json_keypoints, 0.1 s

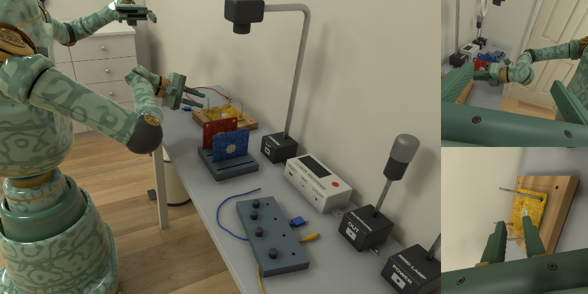R 568 -62 116, 91 -7 -42, -40 -48 -78, 24. L 429 207 328, 7 -100 -7, -100 -7 7, 110. Base. Camera 258 -960 558, 33 76 -55, 92 -38 4
{"right": {"points": [459.6, -54.4, 166.3, 577.0, -51.8, 133.2, 559.6, -72.7, 98.9]}, "left": {"points": [420.4, 326.3, 336.4, 363.9, 202.1, 332.5, 493.3, 211.6, 323.9]}, "base": [0.0, 0.0, 0.000]}

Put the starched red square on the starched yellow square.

{"right": {"points": [464.7, -92.7, 195.2, 575.2, -79.3, 145.4, 557.2, -107.4, 117.1]}, "left": {"points": [420.3, 325.9, 336.9, 363.8, 201.7, 332.7, 493.2, 211.2, 324.2]}, "base": [0.0, 0.1, 0.000]}
